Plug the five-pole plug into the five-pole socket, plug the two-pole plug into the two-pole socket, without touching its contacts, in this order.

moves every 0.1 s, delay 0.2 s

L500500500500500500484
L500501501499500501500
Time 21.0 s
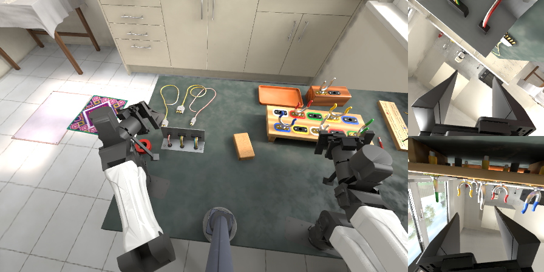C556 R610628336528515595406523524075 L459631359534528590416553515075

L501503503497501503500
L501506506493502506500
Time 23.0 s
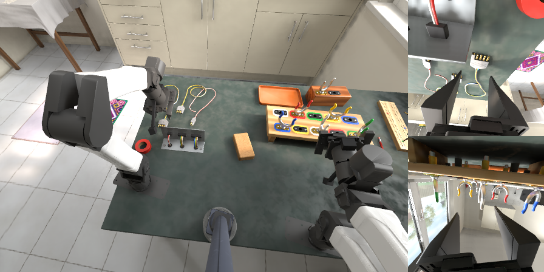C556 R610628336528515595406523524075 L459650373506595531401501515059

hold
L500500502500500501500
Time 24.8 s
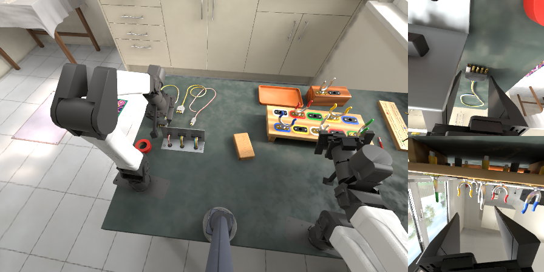C556 R610628336528515595406523524075 L457659373506596529401502512057

L500501500500500500490
L500500500500500500490
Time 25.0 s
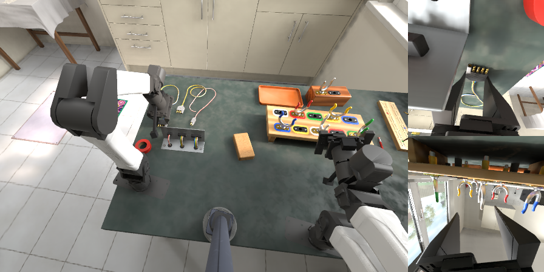C556 R610628336528515595406523524075 L457659373506596529401503512040

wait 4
L501491502501499500500
L502480504502498500500
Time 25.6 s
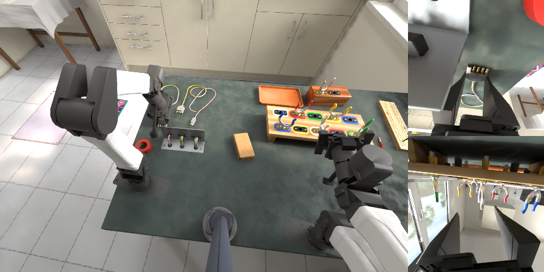C556 R610628336528515595406523524075 L457659373506596529401503512040

L505467507502496500500
L511460509502495500500
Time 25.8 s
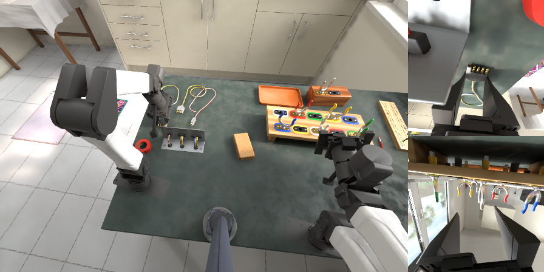C556 R610628336528515595406523524075 L457657373506596529401503511040

L523459511501496501500
L533463511500498501500
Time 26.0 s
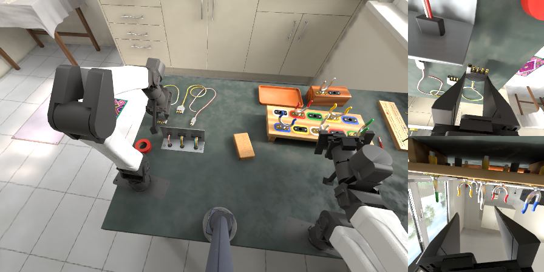C556 R610628336528515595406523524075 L459650374505595530400503508040

L541466512
L544470511500499501500
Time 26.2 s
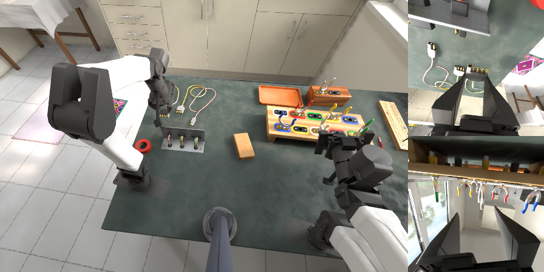C556 R610628336528515595406523524075 L463643377504595530400502506040

L547478505
L549485498500500501500
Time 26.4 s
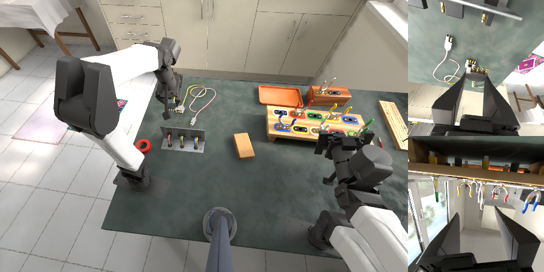C556 R610628336528515595406523524075 L472636379503595530400502506040

L552489493
L553492492501500501500
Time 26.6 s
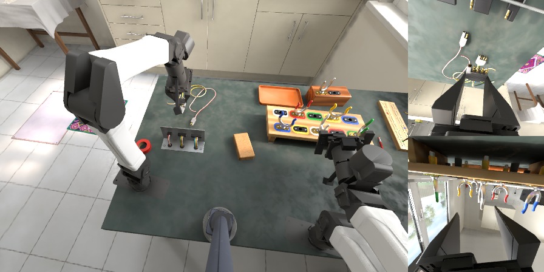C556 R610628336528515595406523524075 L481632380503595530400501505040

L553499488
L549508484501500501500
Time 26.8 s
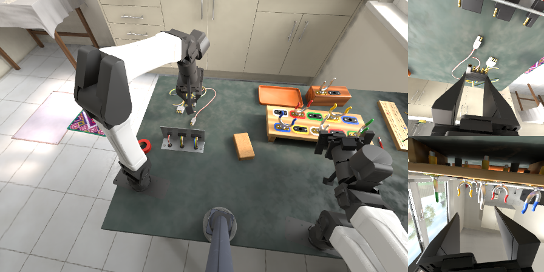C556 R610628336528515595406523524075 L491631378502595530400501505040

L538519482
L524526483
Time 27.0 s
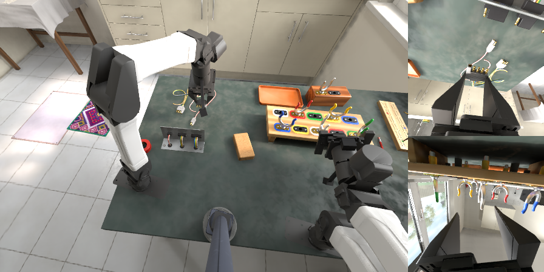C556 R610628336528515595406523524075 L501631375502595530400500505040

L502531487
L481532492501500499500
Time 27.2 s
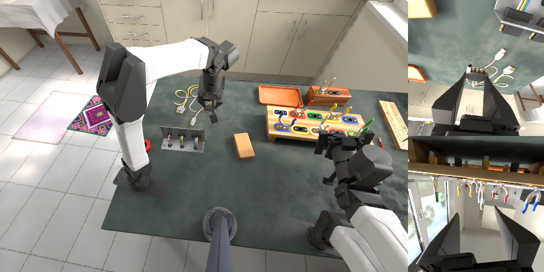C556 R610628336528515595406523524075 L507635372501595530400499505040

L471526494
L471517496
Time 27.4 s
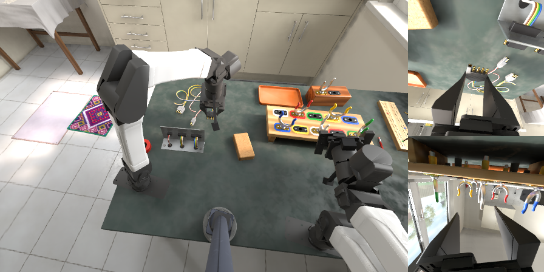C556 R610628336528515595406523524075 L506642370501595530400499505040

L479508498
L488503498500500499500
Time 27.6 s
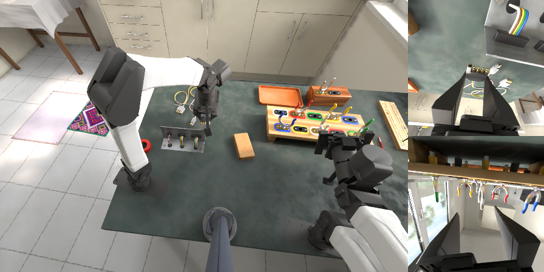C556 R610628336528515595406523524075 L500647368501595531400499505040

L495501499
L497500499
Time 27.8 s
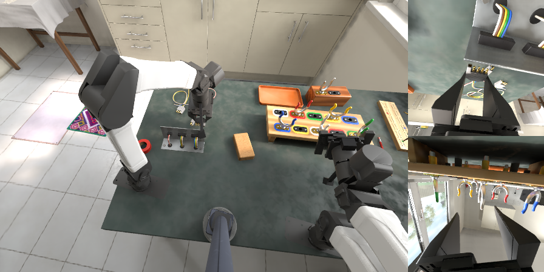C556 R610628336528515595406523524075 L496648368501595531400500505040

hold
hold
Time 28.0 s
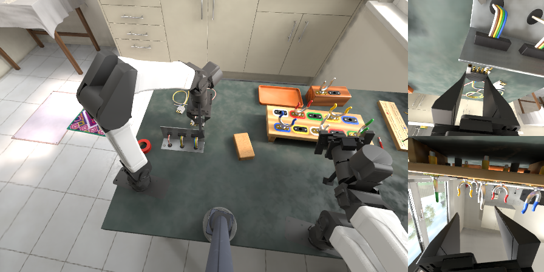C556 R610628336528515595406523524075 L495649368501595531400500505040

hold
L499498496500500499500
L498497492499500499500
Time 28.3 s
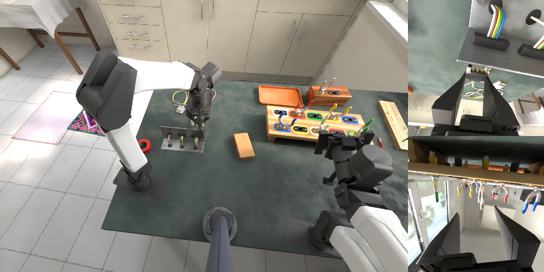C556 R610628336528515595406523524075 L495649368501595531400500505040

L497497489498500499500
L498497489
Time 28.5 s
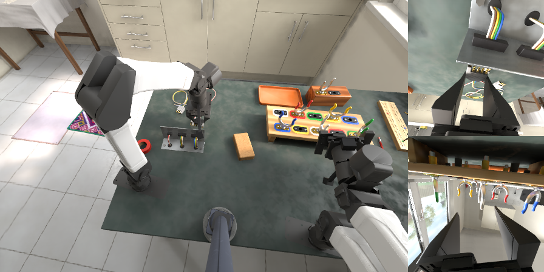C556 R610628336528515595406523524075 L495648367502595530400500505040

L499498490
L499498492
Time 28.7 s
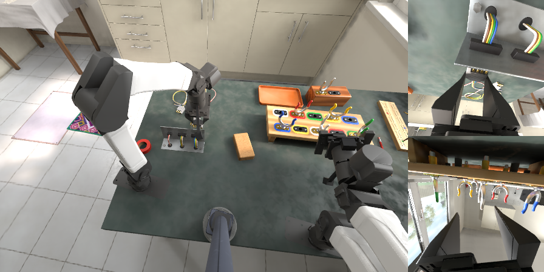C556 R610628336528515595406523524075 L494648365502596529400500505040

L499499492
L499499492499500501500
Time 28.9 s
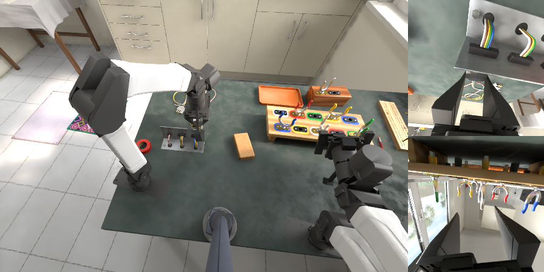C556 R610628336528515595406523524075 L494648363502596529400501505040

L497501487496501502500
L494503480492502503500
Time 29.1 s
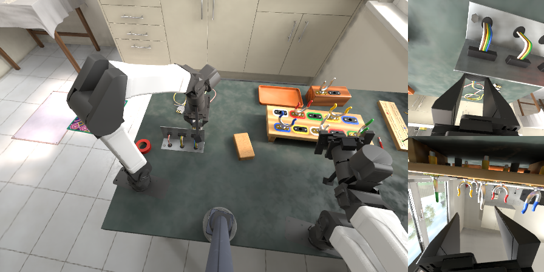C556 R610628336528515595406523524075 L494648362502596530400500505040

L494503479
L494503479
hold
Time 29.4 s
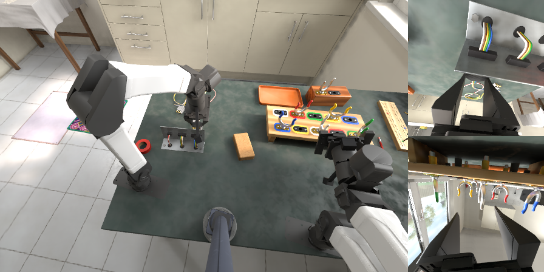C556 R610628336528515595406523524075 L494648362502596529400500506040

hold
L499503496495500500500
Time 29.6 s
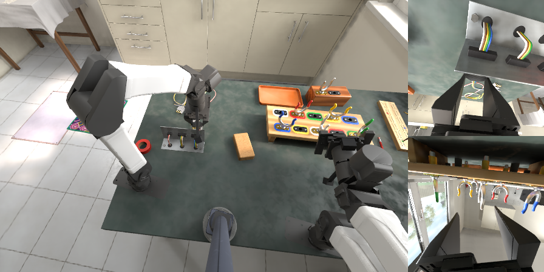C556 R610628336528515595406523524075 L494648362501595530400500506040

L503502512498500499500
L504501518499500499500
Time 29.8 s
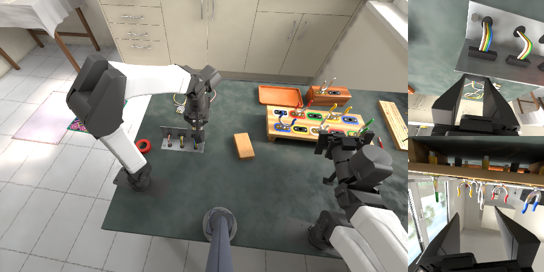C556 R610628336528515595406523524075 L494648362501595530400500506040

L503498515499500498500
L502497508
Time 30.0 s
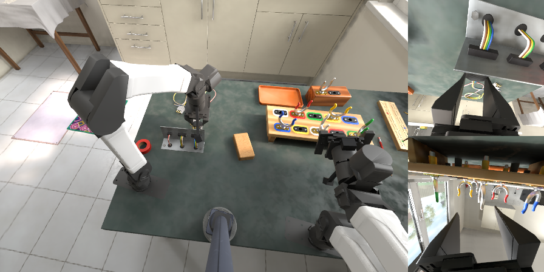C556 R610628336528515595406523524075 L494648364501595530400499505040

hold
hold
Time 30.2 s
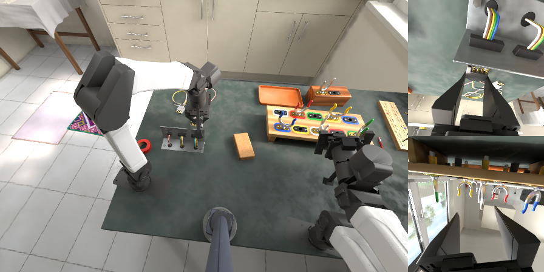C556 R610628336528515595406523524075 L494648367501596530400500505040

hold
hold
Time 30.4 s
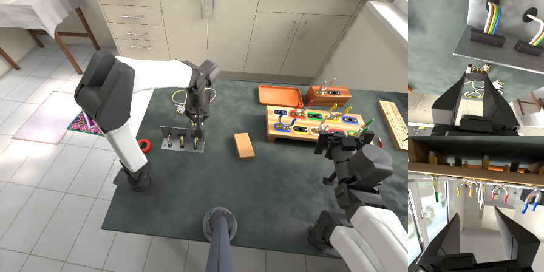C556 R610628336528515595406523524075 L494648368502596529400501505040

L501499495499501500500
L501499490
L501499487
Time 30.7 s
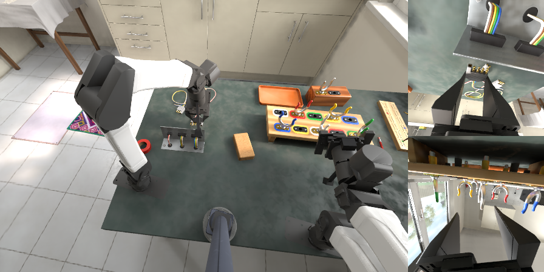C556 R610628336528515595406523524075 L494648368502596529400501505040

L502499487
L502499489
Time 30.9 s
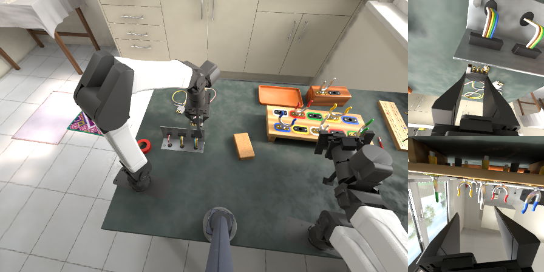C556 R610628336528515595406523524075 L494648366502596529400500505040

L500499492
L499499493499500500500
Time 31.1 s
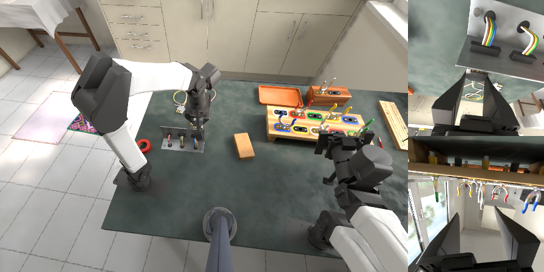C556 R610628336528515595406523524075 L495648364502596528400501506040

L498500492498501501500
L497502487496501502500
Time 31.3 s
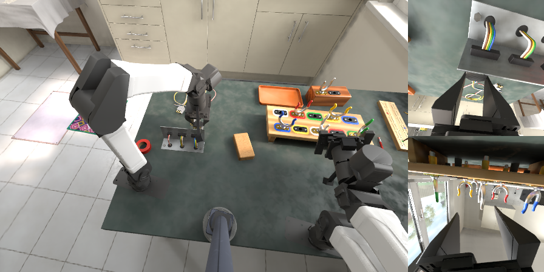C556 R610628336528515595406523524075 L495648362502596528400501506040

L495503482494501503500
L495504481493501503500
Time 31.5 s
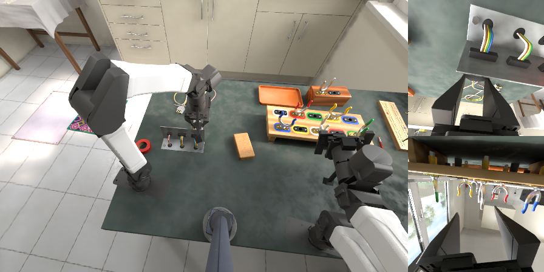C556 R610628336528515595406523524075 L495648362502596527400500506040

hold
hold
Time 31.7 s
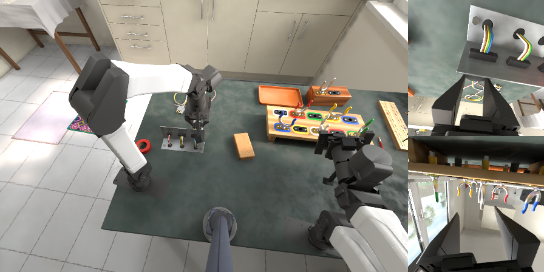C556 R610628336528515595406523524075 L494648361501596527400500506040

L488505464486502505500
L482507447479503507500
L476508433473504509500
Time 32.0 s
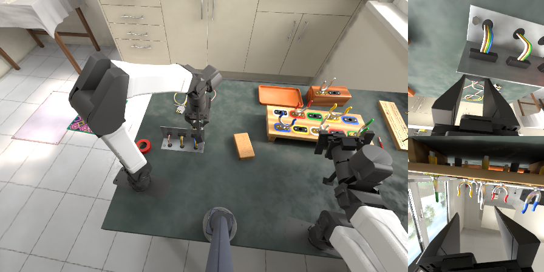C556 R610628336528515595406523524075 L494648361501596527400499506040

L471507418466504512500
L464505403459504515500
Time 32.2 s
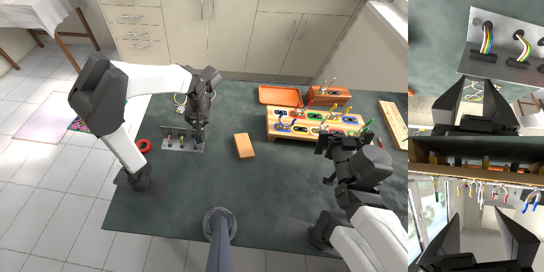C556 R610628336528515595406523524075 L494648360501596527400499506040

L459502389453505517500
L456500382449510518500
